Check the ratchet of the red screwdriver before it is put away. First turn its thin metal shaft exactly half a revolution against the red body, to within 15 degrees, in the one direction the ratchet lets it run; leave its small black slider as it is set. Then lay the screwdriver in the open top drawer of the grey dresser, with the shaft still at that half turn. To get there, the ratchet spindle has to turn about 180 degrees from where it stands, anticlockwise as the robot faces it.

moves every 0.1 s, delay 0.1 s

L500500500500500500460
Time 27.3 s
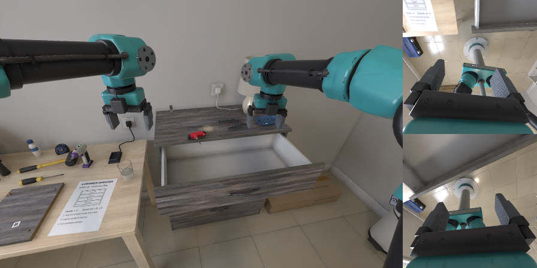C534 R552580381500600499600500495094 L445566359501600500600499494094

L503505508500503500460
L508513520500507500460
L513520532500511500467
L516524539500514500500
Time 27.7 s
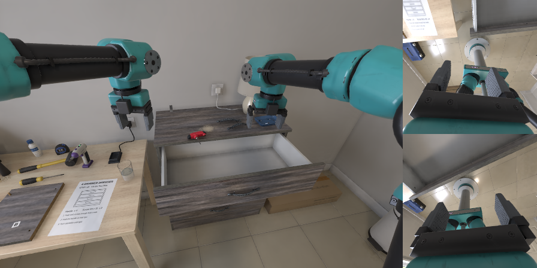C534 R552580381500600500600500495094 L448570367501600500599499485063

L518527543500516500500
L518527544500516500500
L518528544500516500500
L518527544501516500500
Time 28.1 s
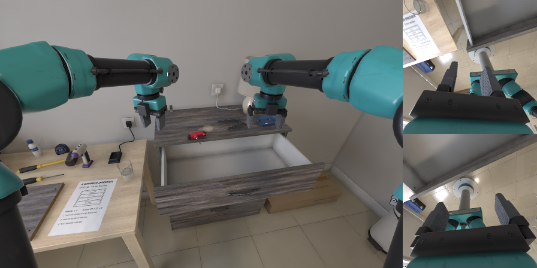C534 R552580381500600500600500495094 L456582386501600499592499461048

L518527544501516500500
L519528545500516500500
L518527544500515500500
L518528544501516500500
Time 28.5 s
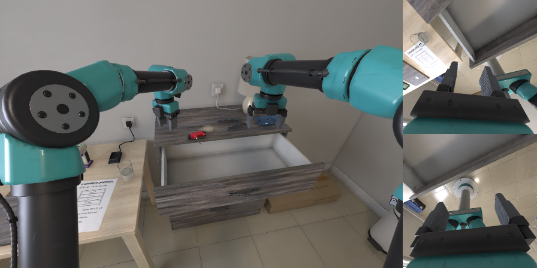C534 R552580381500600500600500495094 L465594405500600499580499441048

L519528544501516500500
L519528545500516500500
L518528544500516500500
L518529544501516500500
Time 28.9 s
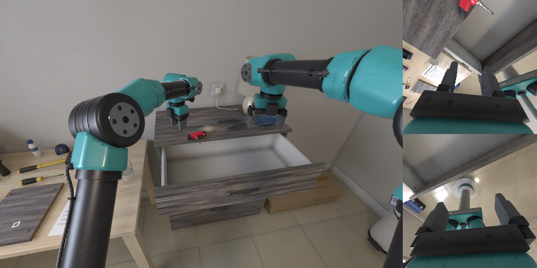C534 R552580381500600500600500495094 L473606424500600499564499423048

L517532541501515500500
L515535535500513500500
L511534525500509500500
L505531513501504500500
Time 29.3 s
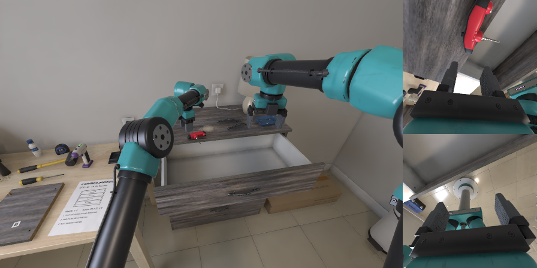C534 R552580381500600499600500495094 L479621439500600499548499412048

L501520505501501500500
hold
L500501500
hold
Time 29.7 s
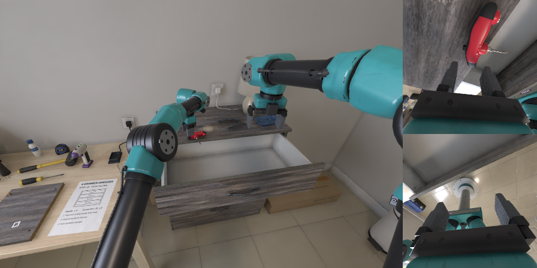C534 R552580381500600499600500495094 L480626440500600500547500412048

hold
L501505500
L503513499
L503517499
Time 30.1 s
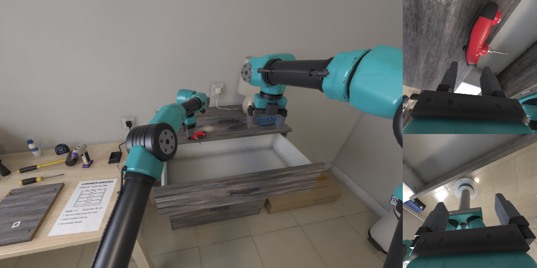C534 R552580381500600499600500495094 L480629440500600500547500412048

L501517500500500500490
L500515500
L500511500
L500507500
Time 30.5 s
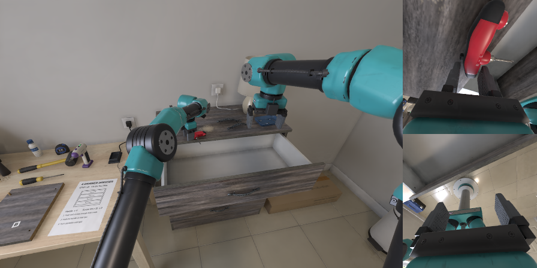C534 R552580381500600499600500495094 L480635440500600500547500412038

hold
hold
L500500500500500500462
hold
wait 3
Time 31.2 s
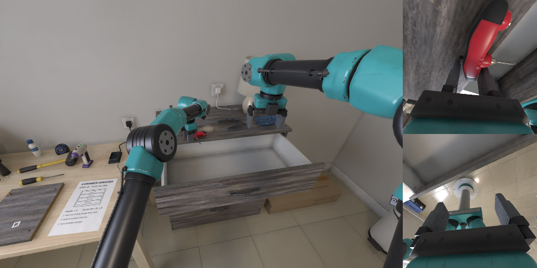C534 R552580381500600499600500495094 L480636440500600500547500412036

hold
hold
hold
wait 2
R495502502499505503460 L501484499
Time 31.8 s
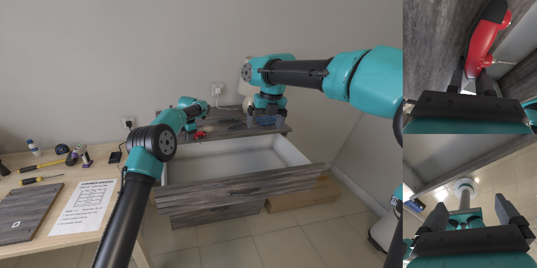C534 R552580381500600499600500495094 L480636440500600500547500412028

R490503504498510507460 L501470497499498498500
R487504505497513509460 L503467489496495495500
R486504506496515509460 L505473481492491492500
R485504506496516509460 L506481476490489490500
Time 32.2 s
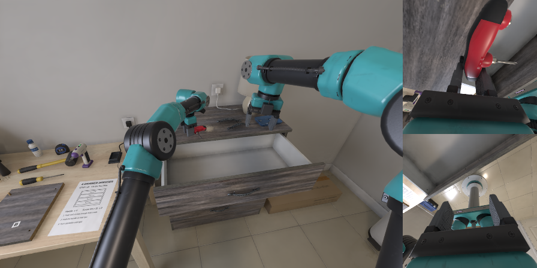C534 R547582383488599496597511476064 L482623436507600494553492415028

R484505507497516510462 L506490475489489489500
R485505507497516510500 L506494475489489488500
R486504507497516510500 L506494476489488488500
R485503507497516510500 L506493476489488489500
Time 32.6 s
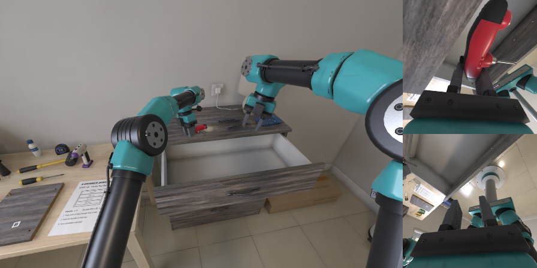C534 R540584386473596496585522453028 L484620425525595481563469429028

R485504507496515510500 L506494476490489489500
R485504507496515510500 L506494476490488489500
R485504507497515510500 L505494476489488489500
R486504507497516510500 L506493476489488489500
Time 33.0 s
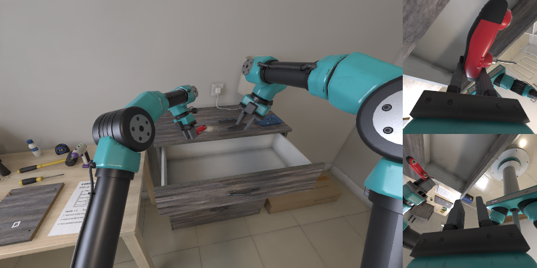C534 R534585389458591499568531433026 L487617414543586473567449446028

R486504508497516510500 L506493477490489489500
R485503508497516510500 L506493477490489489500
R485503507497515510500 L505494479490489490500
R486504507497515510500 L504495483492491491500
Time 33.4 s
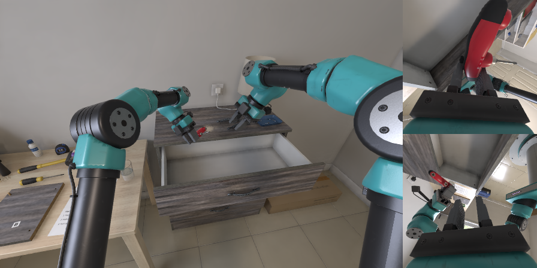C534 R527587393446584507544535418026 L490614405561573470566432467028

R486504508497515510500 L503496487494494493500
R486503508497515510500 L501498493
R487503508497516510500 L500499498499499499500
R486504508496516510500
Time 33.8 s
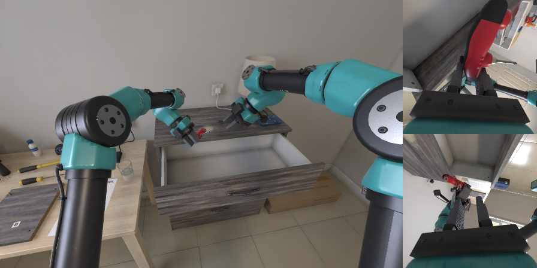C534 R521589396437575517518536408026 L490613401567568469563427474028

R485506508496515510500
R483509510497515509500
R480512511497514509500
R480514510498511507500
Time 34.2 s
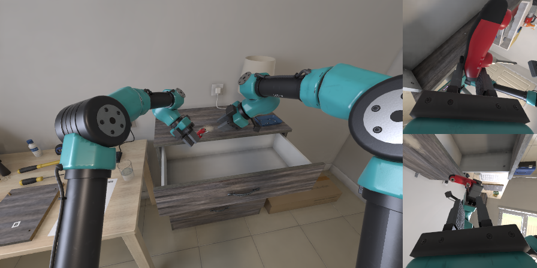C534 R513593401432567528492531405026 L490613401567568469563426475028

R483513509499508505500
R489509505499505503500
hold
hold
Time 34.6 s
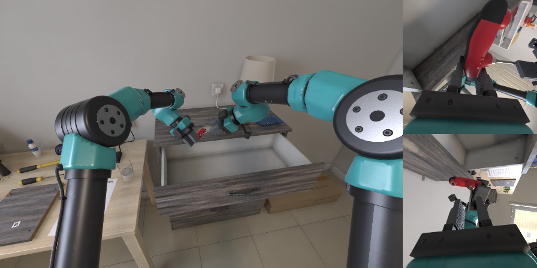C534 R508597403431565532483529406026 L490613401567568469563426475028

hold
R493507502
R487514505
R484516506500499501500
R486514505
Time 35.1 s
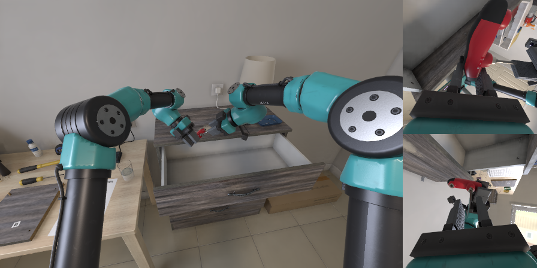C534 R505600404431564532483529406026 L490613401567568469563426475028

R489511504
R492507503
R495503502
hold
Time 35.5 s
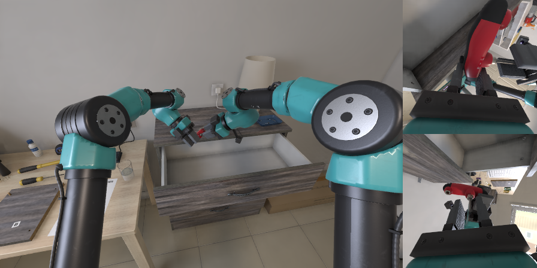C534 R500605406430564532483529406026 L490613401567568469563426475028

hold
R501500500500500500474
hold
R500500500
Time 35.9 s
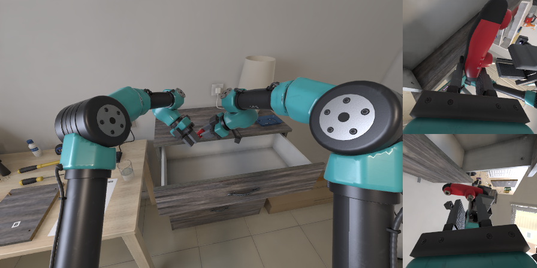C534 R500605406430564532483529406016 L490613401567568469563426475028

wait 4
L500500500
hold
hold
R500500500509493496500
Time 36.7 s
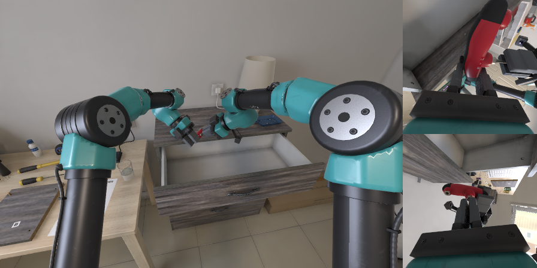C534 R500605406430564532483529406004 L490613401567568469563426475028

R500500500518484492500
R500500500527476488500
R500500500533470484500
R500500500536467483500
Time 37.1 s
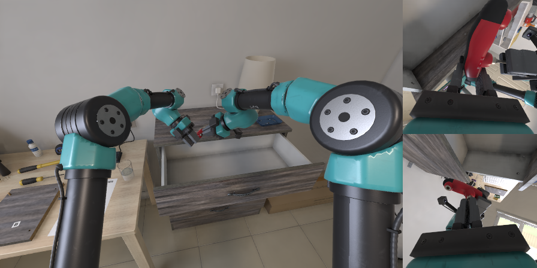C534 R500605406430564532515557419004 L490613401567568469563426474028

R500500501536467483500
R500500500536467483500
R500500500537466483500
R500500500537467483500
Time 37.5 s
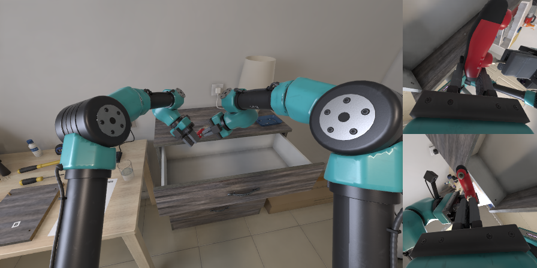C534 R500605406430564532561577479004 L490613401567568469563426475028

R500500500537467483500
R500500500536467483500
R500500501536467483500
R500500500536467484500
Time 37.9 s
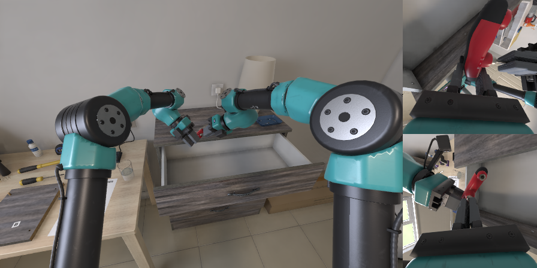C534 R500605406430564532570550551004 L490613401567568469563426475028

R500500500536467484500
R500500500536468484500
R500500500532471485500
R500500500526477488500
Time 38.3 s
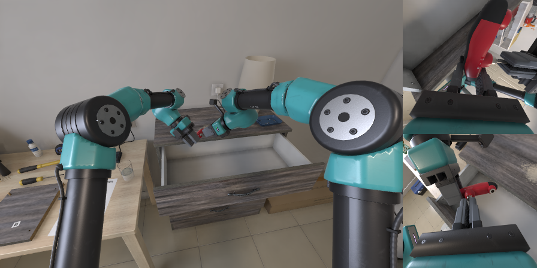C534 R500605406430564532539496592004 L490613401567568469563427475028

R500500500519483491500
R500500500510491495500
hold
hold
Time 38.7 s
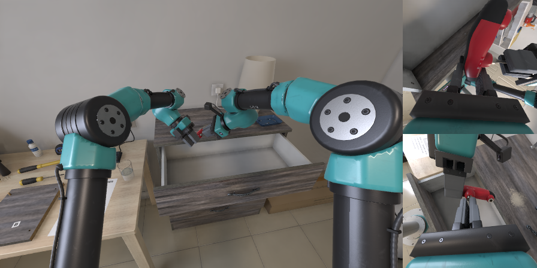C534 R500605406430564532517471594004 L490613401567568469563426475028

R500500501500500500521
hold
R500500500
hold
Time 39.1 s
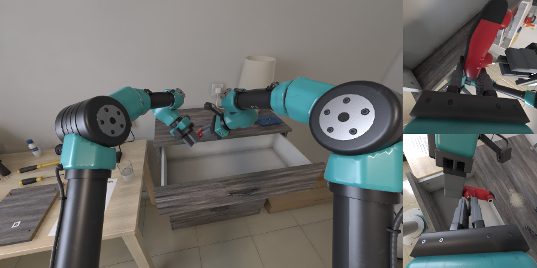C534 R500605406430564532517471594019 L490613401567568469563426475028

hold
hold
R502498499
R511490495
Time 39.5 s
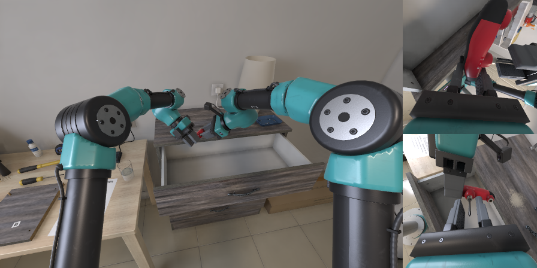C534 R501604406430564532517471594025 L490613401567568469563426475028

R522480490 L500501500501500500500
R529473487 L500505502503501503500
R533470485 L499510505505503507500
R535469484 L499515507507505510500
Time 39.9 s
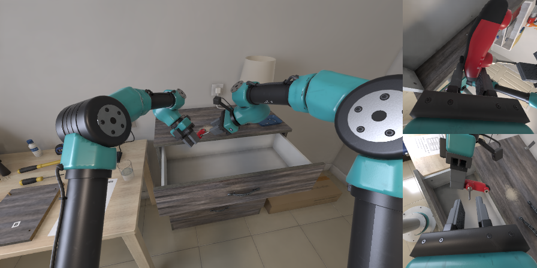C534 R512594401430564532517471594025 L490616402563572470566431471028

R535468484 L499518508508506512500
R533470485 L498520509509506513500
R531472486 L498522510510507514500
R524477489 L498523511510507515500
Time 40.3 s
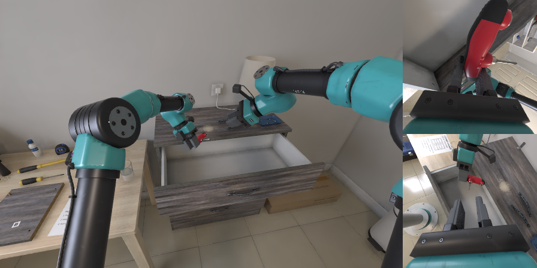C534 R527580394430564532517471594025 L489624406545586476574449456028

R518484492 L498525510510507515500
R510491495 L497531509511507515500
R503497499 L498537508511507515500
L498545507510507514500
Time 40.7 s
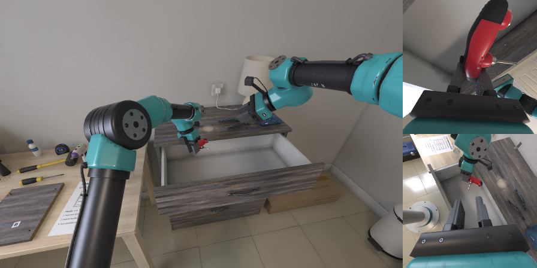C534 R532576392430564532517471594025 L488638410522596486577474442028

R500500500 L498551504509506513500
L498554502508505511500
L499554501507505509500
L498552501505504507500
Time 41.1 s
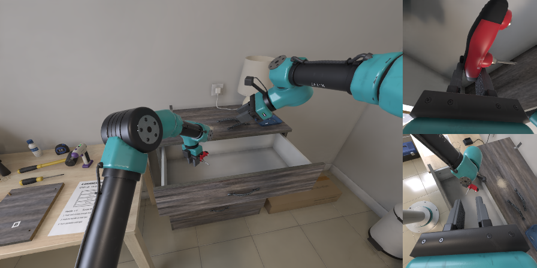C534 R532576392430564532517471594025 L488661412505600496575494434028

L499546500504502505500
L499537500
L500530499
L500521499
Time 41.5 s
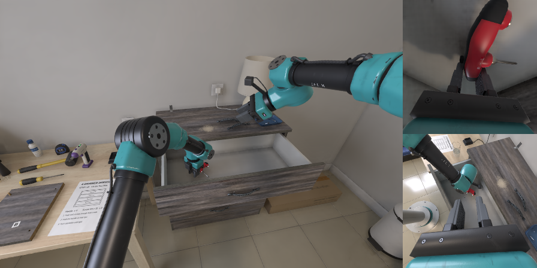C534 R532576392430564532517471594025 L487678412500600500573500432028

L500514500
L500507500
hold
L500499500
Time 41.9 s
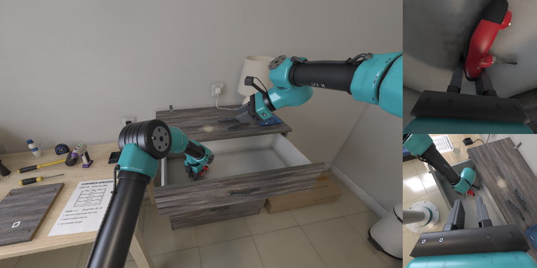C534 R532576392430564532517471594025 L487682412500600500574500432028

hold
L499500500500501500514
hold
L500500500500500500500
hold
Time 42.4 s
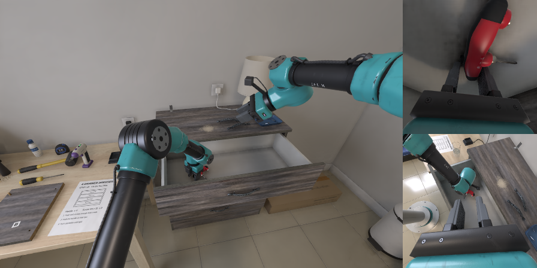C534 R532576392430564532517471594025 L487682412500600500573500432042

L500498500
L500488500
L500476500
L500465500
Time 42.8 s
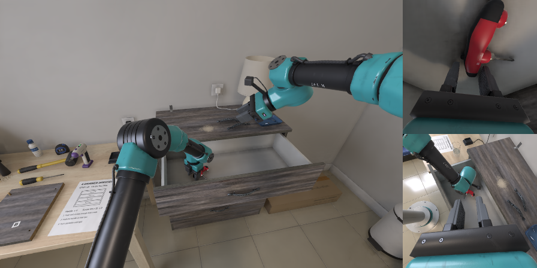C534 R532576392430564532517471594025 L487676412500600500573500432042

L500457500
L500453500
L500451501
L500450501
